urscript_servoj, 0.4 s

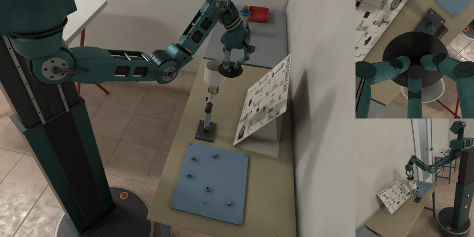R joints -76 62 76 -24 -102 -154, 264 552 1163, 0 3 -100, -80 -60 -2, 16, tips 0 -15 152, 15 9 152, -14 8 152. Torso joints 718. Base. Camera 718 -205 1735, -49 52 -70, 71 70 2
servoj([-1.3235, 1.0767, 1.3323, -0.4205, -1.7802, -2.6835])
rq_move(228)
set_thumb([0.000, -0.015, 0.152])
set_index([0.015, 0.009, 0.152])
set_middle([-0.014, 0.008, 0.152])
set_torso([0.718])
set_base([0.000, 0.000, 0.0000])

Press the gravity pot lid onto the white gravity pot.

servoj([-1.4444, 1.0820, 1.3171, -0.3981, -1.7735, -2.7281])
rq_move(253)
set_thumb([0.000, 0.000, 0.144])
set_index([-0.005, -0.003, 0.139])
set_middle([0.005, -0.002, 0.140])
set_base([0.000, 0.000, -0.0005])
